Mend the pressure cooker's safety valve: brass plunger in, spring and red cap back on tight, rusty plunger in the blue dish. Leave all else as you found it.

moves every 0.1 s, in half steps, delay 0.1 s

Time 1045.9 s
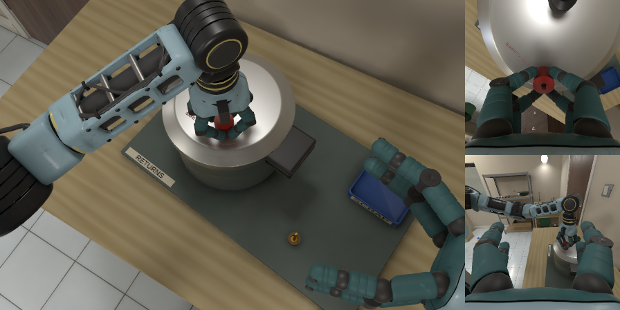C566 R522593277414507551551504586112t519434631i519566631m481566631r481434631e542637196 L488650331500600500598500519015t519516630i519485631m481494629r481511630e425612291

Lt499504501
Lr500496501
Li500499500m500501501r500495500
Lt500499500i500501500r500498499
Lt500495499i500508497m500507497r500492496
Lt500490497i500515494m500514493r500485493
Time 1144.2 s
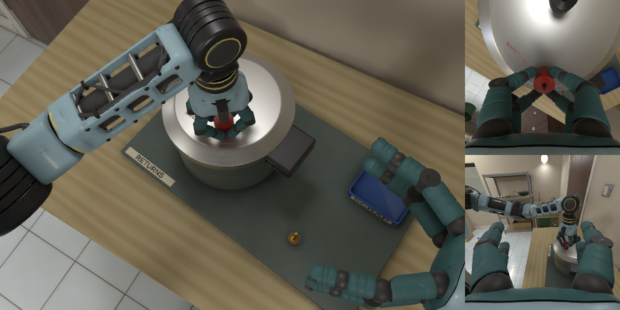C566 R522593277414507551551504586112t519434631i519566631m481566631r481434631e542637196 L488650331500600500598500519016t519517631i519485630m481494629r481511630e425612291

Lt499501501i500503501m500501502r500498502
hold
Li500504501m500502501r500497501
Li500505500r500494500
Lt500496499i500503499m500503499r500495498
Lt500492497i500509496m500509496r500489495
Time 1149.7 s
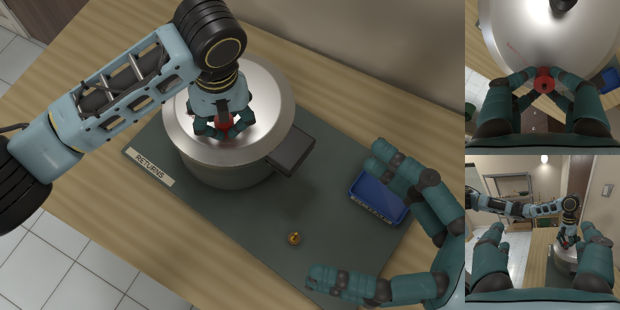C566 R522593277414507551551504586112t519434631i519566631m481566631r481434631e542637196 L488650331500600500598500519018t519518631i519484631m481493630r481512630e424612291

Lm500502501r500498501
Li500506500m500503501r500497501
Li500501500r500495500
Lt500499500i500500499
Li500503499
Lt500494498i500510496m500508496r500493496
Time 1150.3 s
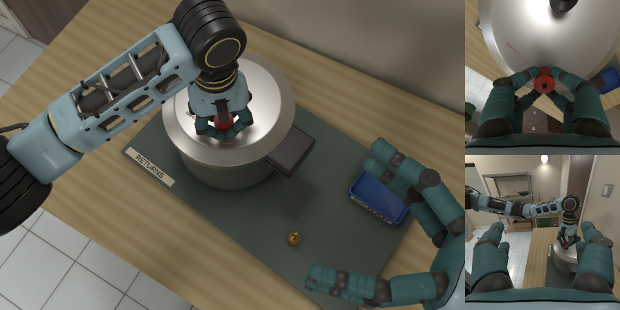C566 R522593277414507551551504586112t519434631i519566631m481566631r481434631e542637196 L488650331500600500598500519015t518518631i519487632m481494632r481509632e425612291

Lt500490496i500517493m500515492r500487493
Lt500488495i500520490m500519489r500482490
Lt500492497i500514494m500511494r500488494
Li500515494m500510495r500489495
Li500513495m500508496r500491496
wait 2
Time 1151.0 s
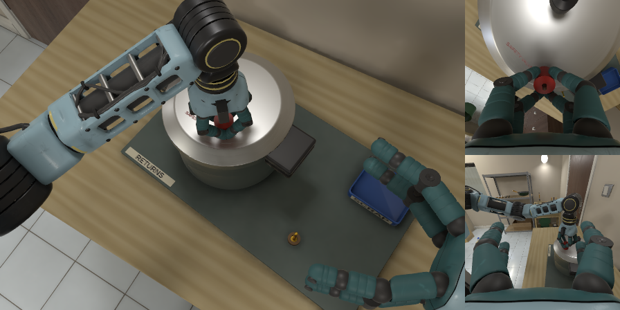C566 R522593277414507551551504586112t519434631i519566631m481566631r481434631e542637196 L488650331500600500598500519013t519517631i519488632m481498630r481506630e424612291

hold
Lt500494498i500511495m500507496r500492496
Lt500498500i500504499m500502499r500497499
Lt500501500i500499500m500499500r500501500
Lt500503500i500497500m500497500r500503500
Lt500504500i500496500m500496500r500504500
hold
Lm500497500r500503500
Lt500498500m500498500r500503500
Lt500495500
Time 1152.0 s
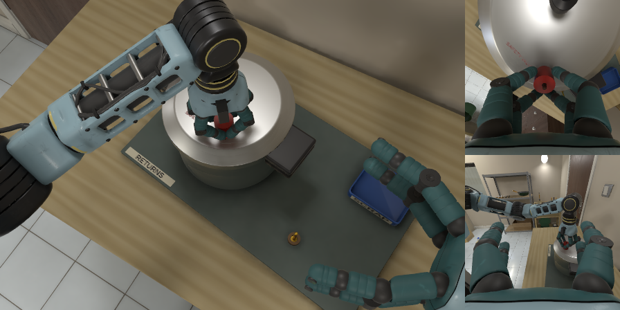C566 R522593277414507551551504586112t519434631i519566631m481566631r481434631e542637196 L488650331500600500598500519020t519521631i519484632m481495629r481510630e424612291

hold
Lm500499500
Lt500498499
Lt499500500i500506500m500501502r500498502
Lr500498501
Li500506499m500502501r500497500
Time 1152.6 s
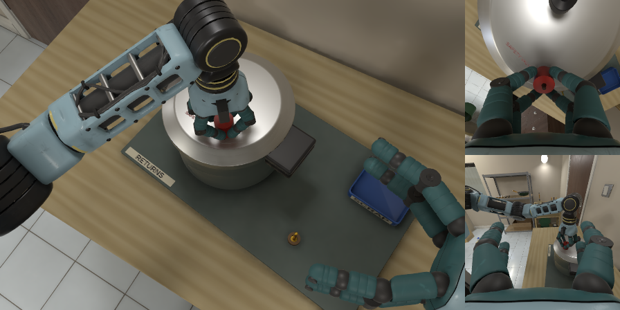C566 R522593277414507551551504586112t519434631i519566631m481566631r481434631e542637196 L488650331500600500598500519015t519518631i519486632m481494630r481511631e424612291

Li500501499r500495500
Lr500494500
hold
Lt500495498i500509497m500506497r500494497
Lt500491496i500516493m500513493r500488493
Lt500488495i500521490m500518490r500483490
Lt500492497i500514494m500512494r500488493
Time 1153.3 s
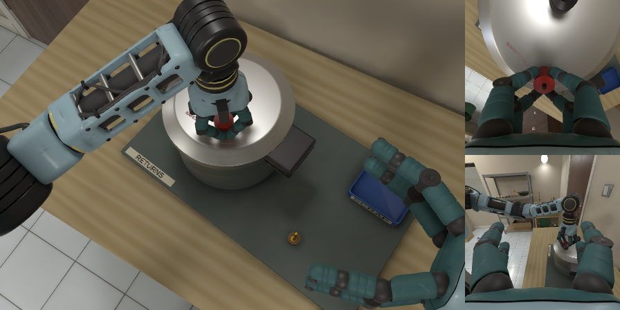C566 R522594277414507551551504586112t519434631i519566631m481566631r481434631e542637196 L488650331500600500598500519011t518516630i519489631m481497630r481507631e424612291

Lt500492498i500514494m500507497r500491496
Lt500493498i500513495m500508496r500491495
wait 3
Lt500495498i500510496m500506497r500493497
Lt500498500i500503499m500502499r500498499
Lt500501500i500499500m500499500r500501500
Lt500503500i500497500m500497500r500503500
Lt500504500i500496500m500496500r500504500
hold
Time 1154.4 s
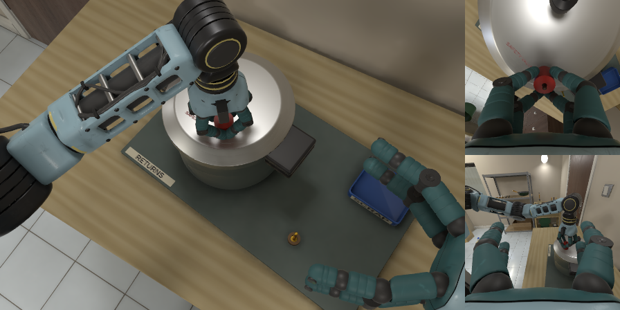C566 R522593277414507551551504586112t519434631i519566631m481566631r481434631e542637196 L488650331500600500598500519016t519519631i519487631m481498629r481507630e424612291

Lt500501500m500497500
Lt500497500r500502500
Lt500495500
Lm500499500
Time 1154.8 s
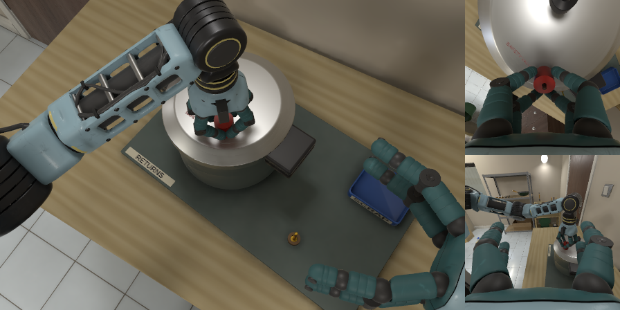C566 R522593277414507551551504586112t519434631i519566631m481566631r481434631e542637196 L488650331500600500598500519017t519518631i519484631m481494629r481510630e424612291

Lr500501500
Lt500498499
Lt499500500i500506500m500500502r500499502
Lm500501502
Li500506499r500498501
Li500501499m500502501r500495500
Li500500499r500494500
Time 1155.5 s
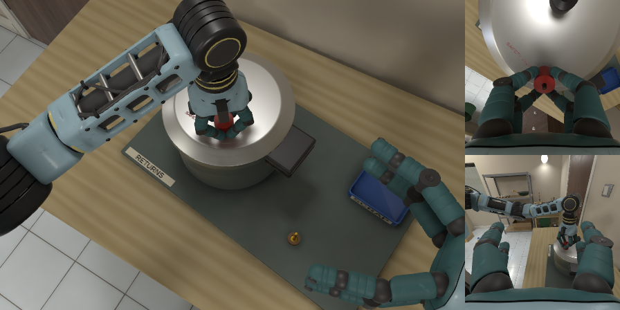C566 R522593277414507551551504586112t519434631i519566631m481566631r481434631e542637196 L488649331500600500598500519015t518518631i519487632m481495632r481509632e424612291

Lt500498499i500505498m500503498r500497498
Lt500493498i500513495m500510495r500491495
Lt500491497i500516494m500513493r500488493
hold
Lr500488494
Lm500507496r500491496
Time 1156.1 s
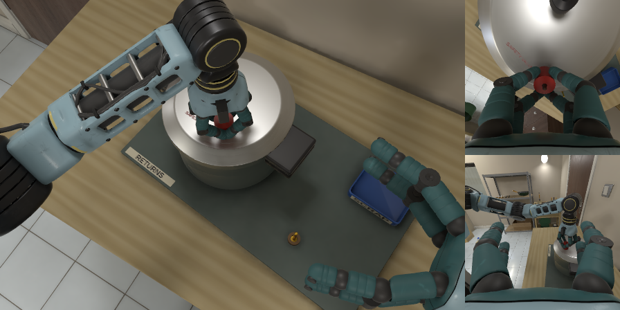C566 R522593277414507551551504586112t519434631i519566631m481566631r481434631e542637196 L488650331500600500598500519012t519517631i519489631m481499630r481507630e424612291

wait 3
Lt500494498i500510496m500505498r500494497
Lt500498499i500504499m500502499r500498499
Lt500501500i500499500m500499500r500501500
Lt500503500i500497500m500497500r500503500
Lt500504500i500496500m500496500r500504500
hold
hold
Lt500497500m500498500r500502500
Lt500495500
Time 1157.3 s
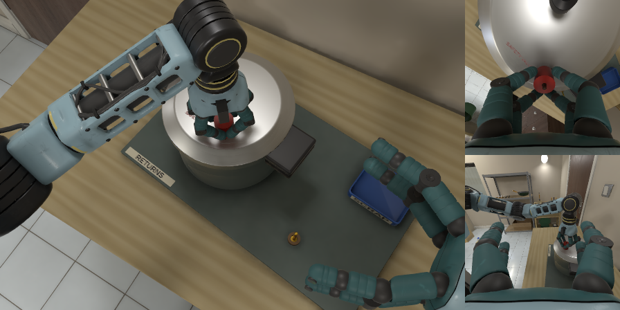C566 R522593277414507551551504586112t519434631i519566631m481566631r481434631e542637196 L488650331500600500598500519021t519521631i519485632m481495630r481510630e424612291

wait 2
Lr500501500
Lt499500500i500506499m500501501r500499501
hold
Li500506499m500502501r500498501
Li500500499r500497501
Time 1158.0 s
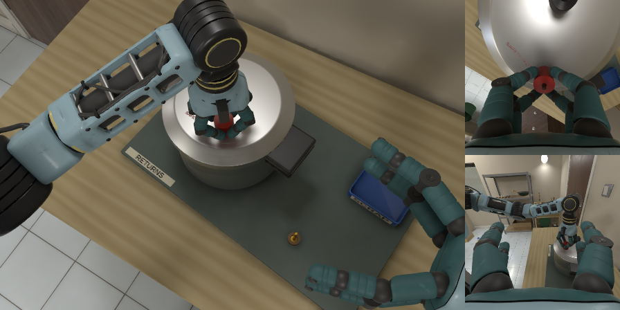C566 R522593277414507551551504586112t519434631i519566631m481566631r481434631e542637196 L488649331500600500598500519015t518519631i519487631m481495631r481510631e424612291

Lr500496500
Lr500495500
Lt500498499i500503499m500502499r500497498
Lt500494498i500511497m500509496r500491496
Lt500490496i500517493m500516492r500485492
Li500515494m500515493
Lt500493497i500511495m500509495r500490495
Lt500493498i500511495m500508495r500490495
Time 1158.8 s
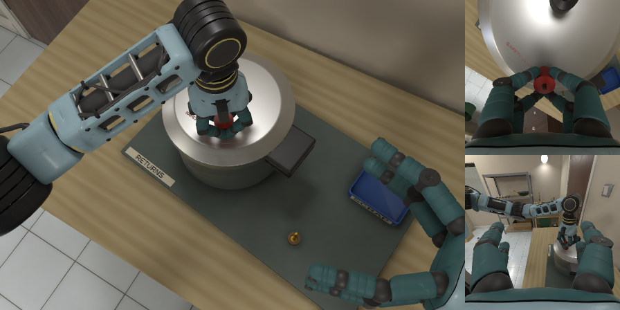C566 R522593277414507551551504586112t519434631i519566631m481566631r481434631e542637196 L488650331500600500598500519011t519517630i519489630m481499629r481506630e424612291

Lm500507496r500491496
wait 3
Lt500495499i500508497m500506497r500493497
Lt500498500i500503499m500502499r500498499
Lt500501500i500499500m500499500r500501500
Lt500503500i500497500m500497500r500503500
Lt500503500i500497500m500496500r500504500
Lm500497500r500503500
hold
Lt500499500r500502500
Lt500496500m500499500
hold
hold
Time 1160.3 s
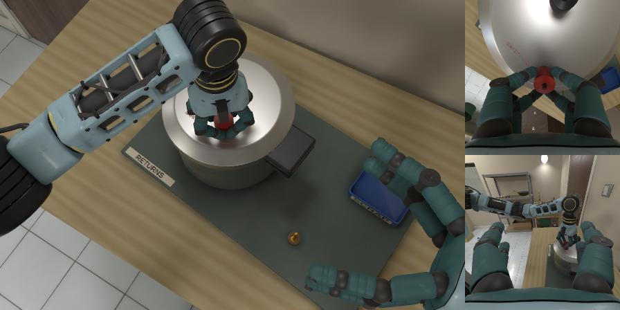C566 R522593277414507551551504586112t519434631i519566631m481566631r481434631e542637196 L488650331500600500598500519017t519518631i519485631m481494629r481510630e425612291

Lt500497499
Lt499500500i500504500m500501502r500498501
hold
Li500505500r500497501
Li500499500r500496500
Lm500501500r500494500
Lt500495498i500507497m500507497r500493497
Lt500491497i500514495m500513494r500488494
Li500514495m500513493r500488493
hold
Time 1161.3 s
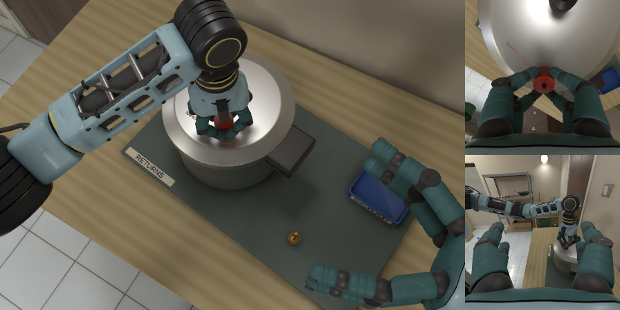C566 R522594277414507551551504586112t519434631i519566631m481566631r481434631e542637196 L488650331500600500598500519012t518517630i519489631m481497631r481507631e425612291

Lt500491497i500513494m500509495
Lt500492497i500513495m500509495r500490495
Li500512496r500491496
hold
Li500513494m500510495r500490495
Li500512495m500509496
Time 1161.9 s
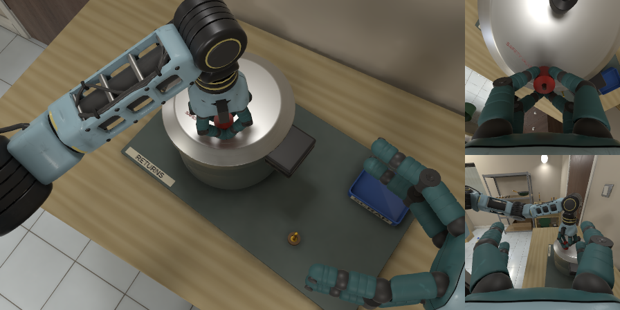C566 R522593277414507551551504586112t519434631i519566631m481566631r481434631e542637196 L488650331500600500598500519013t519517631i519488631m481499630r481506630e424612291

Lr500490495
hold
Lt500496499i500506498m500504498r500495498
Lt500499500i500501500m500500499r500501500
Lt500502500i500498500m500498500r500502500
Lt500504500i500496500m500496500r500504500
Lm500496500r500504500
Lm500496500r500504500
Lt500499500m500497500r500503500
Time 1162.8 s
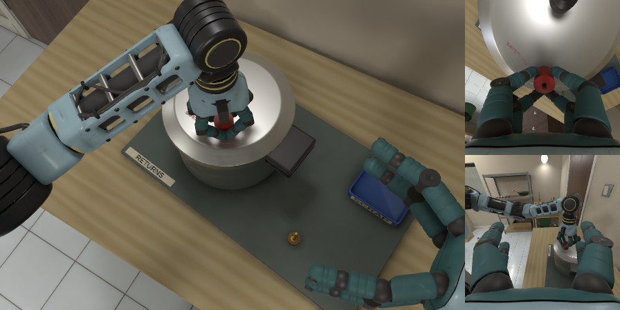C566 R522593277414507551551504586112t519434631i519566631m481566631r481434631e542637196 L488650331500600500598500519020t519521631i519485631m481495630r481510630e424612291

Lt500496500
Lt500496500r500502500
Lr500501500
Lt500498499
Lt500498499
Lt499500500i500506499m500502501r500498501
Lt499501500
Li500505500m500502501r500497501
Li500499500r500496500
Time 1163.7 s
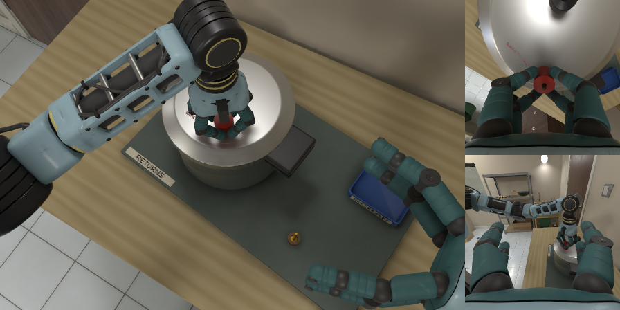C566 R522593277414507551551504586112t519434631i519566631m481566631r481434631e542637196 L488650331500600500598500519015t518519631i519487631m481495631r481511631e424612291

Lt500501501r500495500
Lt500501500r500494499
Lt500497499i500507498m500505498r500495498
Lt500493497i500513495m500511494r500489494
Lt500492497i500515494m500513493r500487493
Li500513495m500512494
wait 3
Lt500495499i500509496m500509496r500491496
Lt500498500i500503499m500503499r500497499
Lt500501500i500499500m500499500r500501500
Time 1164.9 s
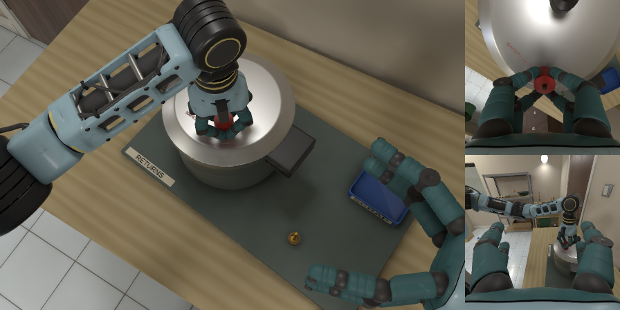C566 R522593277414507551551504586112t519434631i519566631m481566631r481434631e542637196 L488650331500600500598500519015t519519630i519488631m481495631r481509631e424612291

Lt500503500i500497500m500497500r500503500
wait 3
Lt500497500m500499500
Lt500495500m500499500r500501500
hold
Lt500496499m500499500r500502500
hold
Lt500501500i500504500m500503500r500496500
Lm500503501
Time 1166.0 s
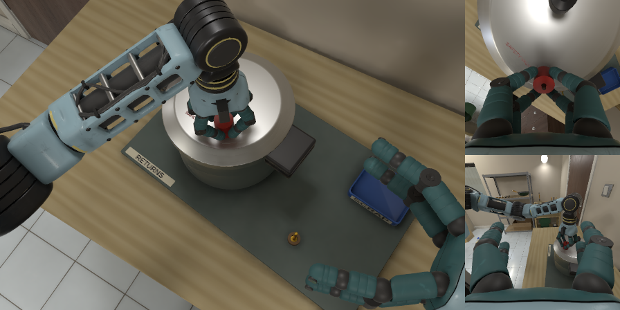C566 R522593277414507551551504586112t519434631i519566631m481566631r481434631e542637196 L488650331500600500598500519015t519517630i519486631m481493630r481512631e425612291

Li500499500
Lt500501501i500499500m500502500r500494500
Li500502499r500498499
Lt500495499i500510497m500508496r500492496
Lt500491497i500515494m500513493r500487493
Lt500492497
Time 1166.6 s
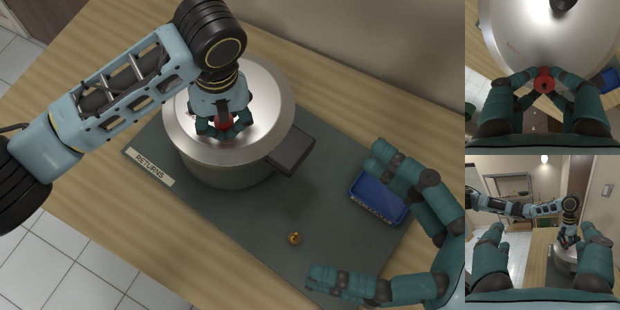C566 R522593277414507551551504586112t519434631i519566631m481566631r481434631e542637196 L488650331500600500598500519014t519518631i519488631m481495631r481508631e424612291

Lt500493497i500513495m500512494r500487494
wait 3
Lt500495499i500509496m500509496r500490496
Lt500498500i500503499m500503499r500497499
Lt500501500i500499500m500499500r500501500
Lt500503500i500497500m500497500r500503500
Lt500503500i500497500m500497500r500503500
hold
Lm500498500r500502500
Lt500497500r500502500
Lt500495500
hold
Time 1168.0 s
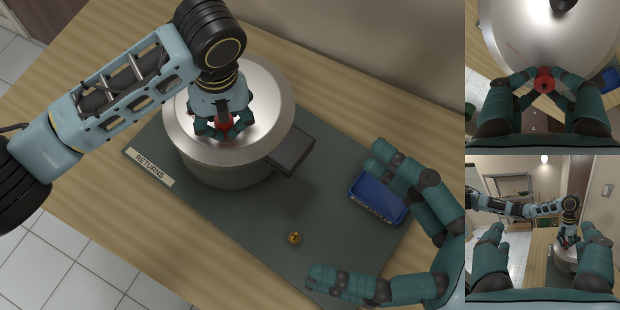C566 R522593277414507551551504586112t519434631i519566631m481566631r481434631e542637196 L488650331500600500598500519018t519519631i519485631m481492631r481512631e424612291

Lt500497499
hold
Lt499500500i500505500m500504500r500496500
Lr500495500
Lt500501500i500505500
Li500499500r500494500
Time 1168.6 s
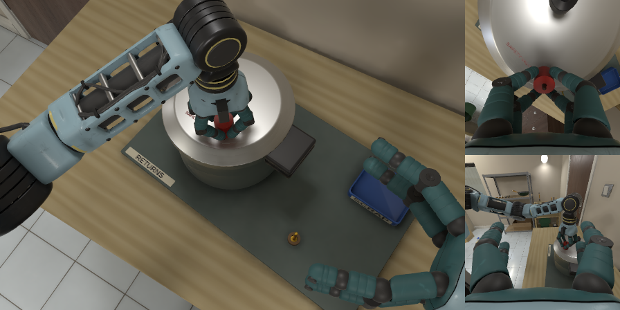C566 R522593277414507551551504586112t519434631i519566631m481566631r481434631e542637196 L488650331500600500598500519015t519519631i519487632m481494631r481510632e424612291

Lt500499500i500502499m500501500r500498499
Lt500494498i500509496m500507496r500492496
Lt500491497i500515494m500513494r500487494
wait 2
Lm500507496r500491495
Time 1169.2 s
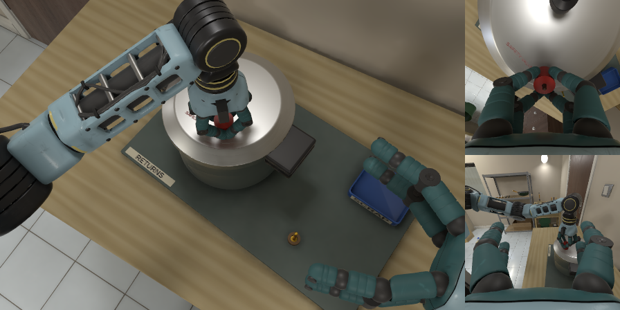C566 R522593277414507551551504586112t519434631i519566631m481566631r481434631e542637196 L488650331500600500598500519011t519516630i519489631m481499629r481506630e424612291

Lm500507496r500492496
hold
Lr500491495
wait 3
Lt499495498i500509496m500506497r500493497
Lt500498500i500503499m500502499r500498499
Lt500501500i500499500m500499500r500501500
Lt500503500i500497500m500497500r500503500
Lt500504500i500497500m500496500r500504500
hold
Li500498500
Lt500497500m500498500r500502500
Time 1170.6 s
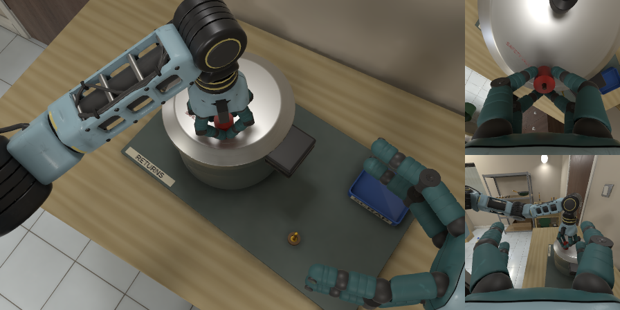C566 R522593277414507551551504586112t519434631i519566631m481566631r481434631e542637196 L488650331500600500598500519020t519521631i519485631m481495629r481510630e424612291

Lt500495500
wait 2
Lt500498499
Lt499500500i500505500m500501502r500499501
Lr500498501
Li500505500m500502501
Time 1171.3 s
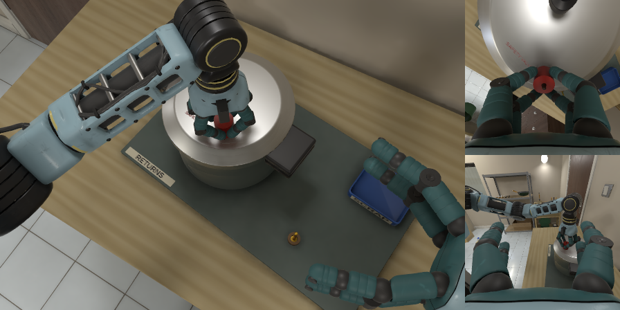C566 R522593277414507551551504586112t519434631i519566631m481566631r481434631e542637196 L488650331500600500598500519015t519518631i519487632m481494631r481510631e424612291

Li500500499r500496500
Lr500495500
Lm500501500
Lt500498500i500504499m500503499r500497499
Lt500494498i500511497m500510496r500491496
Lt500489496i500517493m500516492r500485492
Lt500490496m500515492
Lt500492497i500512495m500512494r500487494
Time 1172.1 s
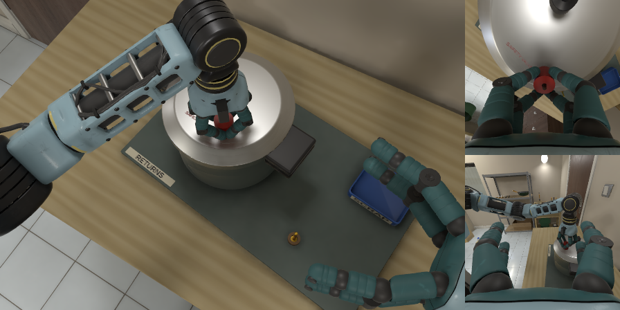C566 R522593277414507551551504586112t519434631i519566631m481566631r481434631e542637196 L488650331500600500598500519011t519516630i519489630m481499629r481505630e424612291

Lr500490495
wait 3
Lt500494499i500509497m500506497r500492497
Lt500498500i500503499m500502499r500497499
Lt500501500i500499500m500499500r500501500
Lt500503500i500497500m500497500r500503500
Lt500504500i500496500m500496500r500504500
hold
Lm500497500r500503500
Lt500498500r500502500
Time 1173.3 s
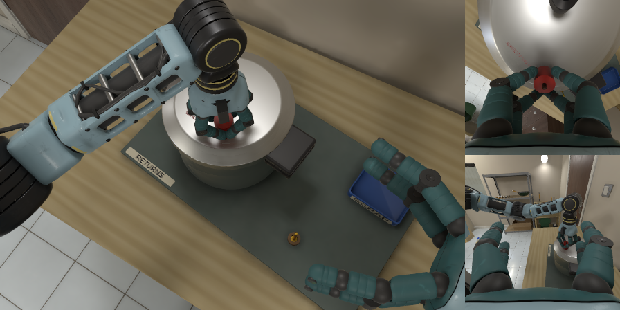C566 R522593277414507551551504586112t519434631i519566631m481566631r481434631e542637196 L488650331500600500598500519021t519521631i519484631m481495630r481510630e424612291

Lt500495500r500502500
Lm500499500
Lt500497499
hold
Lt499499500i500505500m500501502r500498501
Lt499500500r500497501
Li500505500m500502501r500497501
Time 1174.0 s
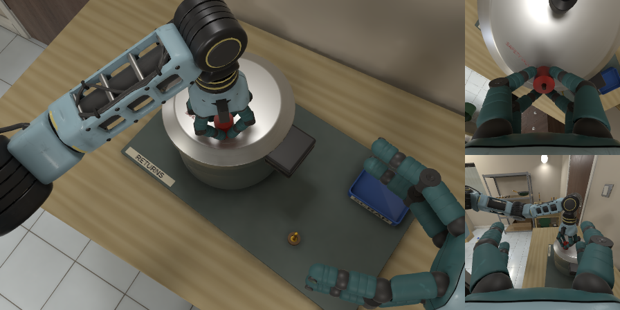C566 R522593277414507551551504586112t519434631i519566631m481566631r481434631e542637196 L488650331500600500598500519016t519518631i519486631m481494631r481510631e425612291

Li500500499r500495500
Lt500498500i500503499m500503499r500497499
Lt500493498i500510496m500509495r500490495
Lt500489496i500517493m500515492r500485492
Lm500515492r500485492
Lt500492497i500512495m500512494r500488494
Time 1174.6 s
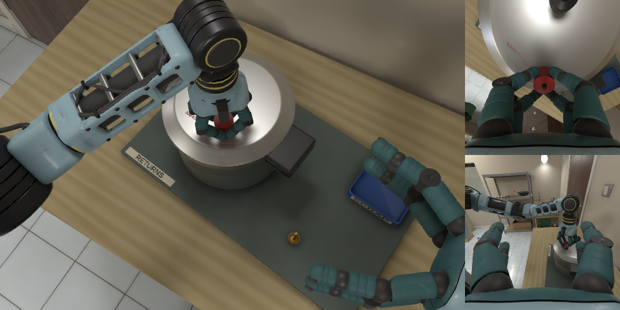C566 R522594277414507551551504586112t519434631i519566631m481566631r481434631e542637196 L488650331500600500598500519011t519516631i519489631m481499629r481505630e424612291

Lm500509496
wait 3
Lt500494499i500509497m500506497r500493497
Lt500498500i500503499m500502499r500498499
Lt500501500i500499500m500499500r500501500
Lt500503500i500497500m500497500r500503500
Lt500504500i500496500m500496500r500504500
hold
Lt500502499m500496500r500504500
